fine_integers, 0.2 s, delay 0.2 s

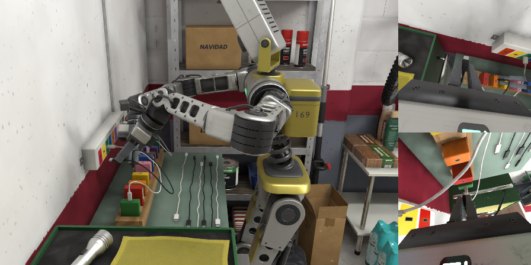R 481 146 194, -3 64 -76, -100 -5 -1, 9. L 471 312 286, 64 3 -76, 4 -100 -1, 15. Base. Camera 197 1208 703, 6 -93 -35, -100 -6 0
48100,14630,19364,-18676,17704,6765,864,47063,31171,28602,-29316,-625,-10705,1476,0,0,0

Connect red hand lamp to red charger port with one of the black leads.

47935,17162,16372,-18588,17775,6732,0,47786,31158,28411,-29325,-612,-10703,22,5,2,-1
